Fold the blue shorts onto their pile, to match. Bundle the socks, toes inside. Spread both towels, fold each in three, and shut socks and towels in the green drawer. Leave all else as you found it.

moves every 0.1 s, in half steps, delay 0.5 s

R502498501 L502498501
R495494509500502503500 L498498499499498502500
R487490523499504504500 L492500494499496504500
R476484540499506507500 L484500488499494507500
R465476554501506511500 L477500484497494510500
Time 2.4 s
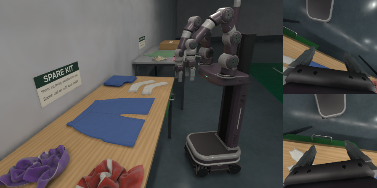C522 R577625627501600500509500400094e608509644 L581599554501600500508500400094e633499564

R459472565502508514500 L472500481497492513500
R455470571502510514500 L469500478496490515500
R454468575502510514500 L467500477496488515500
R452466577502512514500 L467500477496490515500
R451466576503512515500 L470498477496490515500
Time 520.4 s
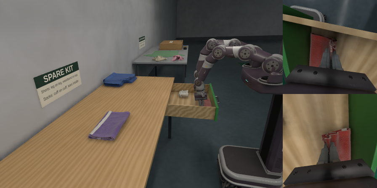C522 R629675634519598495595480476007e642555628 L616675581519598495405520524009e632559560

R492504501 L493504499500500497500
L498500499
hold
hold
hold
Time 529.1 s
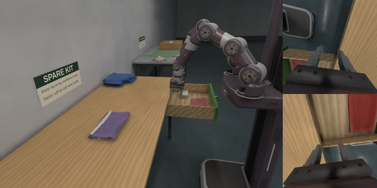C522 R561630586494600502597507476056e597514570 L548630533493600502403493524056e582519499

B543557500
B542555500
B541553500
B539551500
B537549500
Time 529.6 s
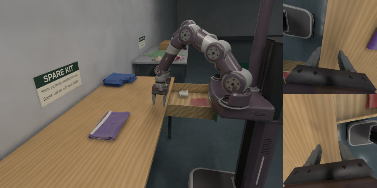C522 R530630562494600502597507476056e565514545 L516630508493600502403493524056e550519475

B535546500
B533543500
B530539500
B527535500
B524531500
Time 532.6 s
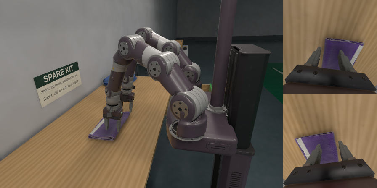C522 R468641515488599503596512476056e502522503 L454641460488599503404488524056e489526433

hold
hold
hold
R501500498 L501500498
R501502498 L501502498
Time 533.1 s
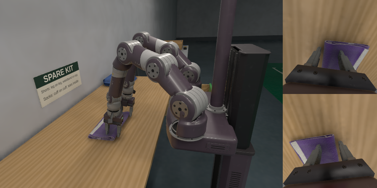C522 R468647515487599503596514476056e500526503 L454647460487599503404487524056e488530434

R501504498 L501504498
R501504498 L501504498
R501504498 L501504498
R500504500500500500503 L500504497
R500504500500500500503 L498504499
R500502497500500500492 L500502500500500503495
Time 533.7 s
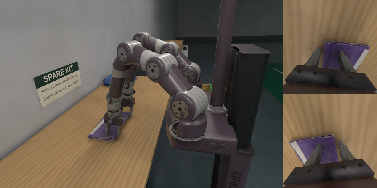C522 R468647515486599504596514476056e500526503 L454648460487599503404487524056e487531434

R498502499 L497502500
R497500500500500500494 L496500499500500500494
R494500501 L494498501
R493500499500500500494 L494500501500500500494
R493502499 L493502499
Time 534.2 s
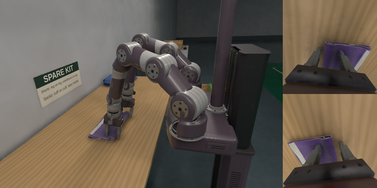C522 R467649515486599503596514476051e499528504 L454649460487599503404487524054e487532434

R494502501500500500494 L493502499500500500493
R494500501 L494500501
R492502501500500500493 L494500501500500500494
R492502501 L492502501
R492500501500500500494 L492502501500500500493
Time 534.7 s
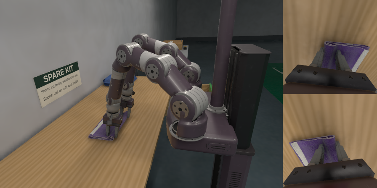C522 R466649515486599504596514476039e498528504 L452649460486599503404486524039e486532434

R492502501 L492502501
R494502501500500500490 L494502501500500500490
R497502500500500500490 L497502500500500500490
R498504499500500500493 L498504499500500500493
R498504499500500500493 L498504499500500500493
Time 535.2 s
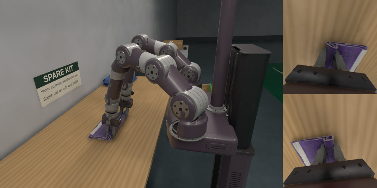C522 R464649516486599504596514476021e498529504 L450649461486599503404486524021e485533434

R501506498501500498494 L500504497500502500495
R501504498500500497494 L501504498500502500495
R501506498498500499495 L502506497501500498495
R501506498
hold
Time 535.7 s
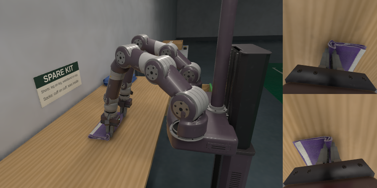C522 R463649516486599504596515476011e498529504 L449649461486599503404486524010e485534434

L502506497498500499500
hold
hold
R501498498 L502498497
R498490499 L502490497
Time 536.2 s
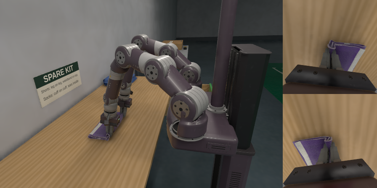C522 R463648516486599503596514476010e498529504 L449649461486599504404485524009e485533434

R497482500 L500480497498498499500
R496472499 L498470499
R493464499 L494464501
R492462501 L492462501
R489460501 L489460501
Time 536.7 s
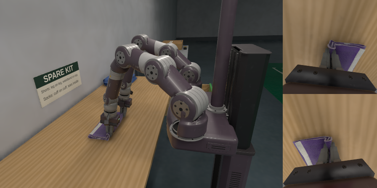C522 R462648516486599503596514476010e498528504 L449648461486599504404486524008e485533434

R486462502 L488462503
R485464503 L485464503
R483464502 L483464502
R483464502 L483464502
R483464502 L483466502
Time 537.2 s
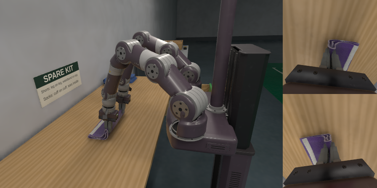C522 R460640517486599503596514476010e501523502 L447640461487599503404486524008e487527432

R482464504 L482466504
R482464504 L482464504
R485464503 L485464503
R486462502 L486462502
R486462502 L487462500
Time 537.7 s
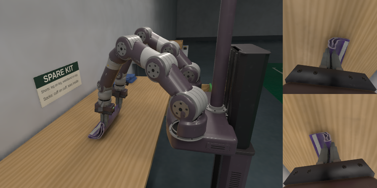C522 R456631518487599503596514476010e504518501 L442631463487599503404486524008e488523429

R489464501 L489464501
R493464499 L493464502
R498466499 L498466499
R501472498 L502472497
R503478500 L502480497
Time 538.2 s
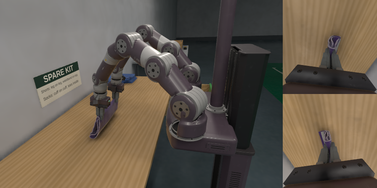C522 R451621519486599503596514476010e506515500 L438621464487599503404486524008e488521428

L501488498
R501494498
hold
hold
hold
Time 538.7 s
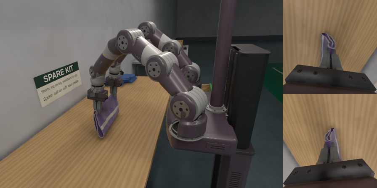C522 R449613519486599503596514476010e508512499 L436613464487599503404486524008e490518426

hold
hold
hold
hold
hold
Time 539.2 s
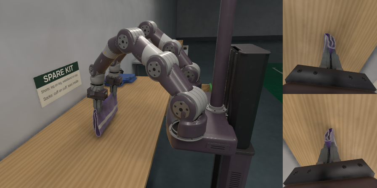C522 R449612519487599503596514476010e508512499 L436612464487599503404486524008e490517426

hold
hold
hold
hold
hold
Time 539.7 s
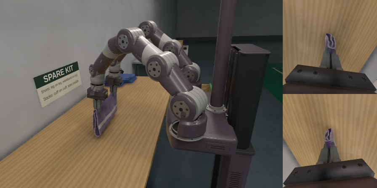C522 R449612519487599503596514476010e508512499 L436612464487599503404486524008e490518426

hold
hold
B498496500
B495491500
B491485500
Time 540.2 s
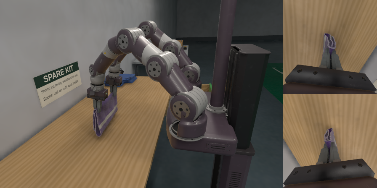C522 R449612519487599503596514476010e508512499 L436612464487599503404486524008e490518426

R506498502500500500500 B488480500
B485474500
B483469501
B480465501
B477461500
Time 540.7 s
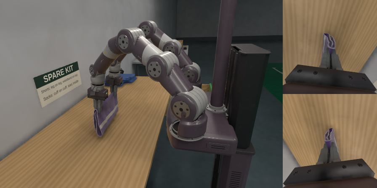C522 R451612521487599503596514476010e511512502 L438612466487599503404487523008e493517429

B474456500
B472452501
B470448501
B469445500
B467442500
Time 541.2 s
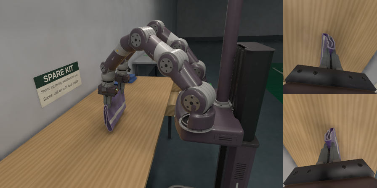C522 R464612534487599503596513476010e525512516 L451612479487599503404487523008e507517443

B466440501
B464439501
B464438500
B463436500
B463436501
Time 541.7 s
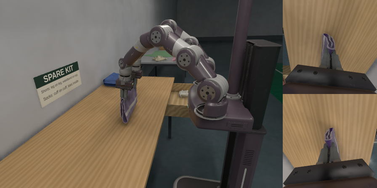C522 R486612556487599503596514476010e548512539 L473612502487599503404486523008e529517466

B463436501
B464437500
B465438500
B466440501
B467442501
